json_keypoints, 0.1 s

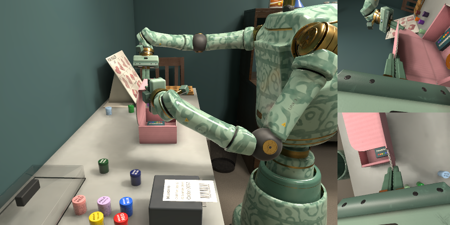R 628 -142 957, 1 41 -91, 100 0 1, 2. L 591 88 986, 38 -92 0, -1 0 -100, 2. Base. Camera 493 957 1207, 3 -94 -33, -100 -3 -1
{"right": {"points": [626.1, -191.8, 1066.0, 616.8, -142.4, 956.4, 638.6, -142.5, 956.7]}, "left": {"points": [544.6, 198.4, 986.3, 590.4, 87.6, 974.8, 590.7, 87.6, 996.7]}, "base": [0.0, 0.0, 0.000]}

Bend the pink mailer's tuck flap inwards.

{"right": {"points": [626.3, -190.9, 1066.1, 617.3, -141.4, 956.7, 637.8, -141.4, 956.9]}, "left": {"points": [548.5, 197.9, 1006.9, 589.1, 86.7, 984.6, 594.4, 86.6, 1004.0]}, "base": [-0.2, -0.1, 0.000]}
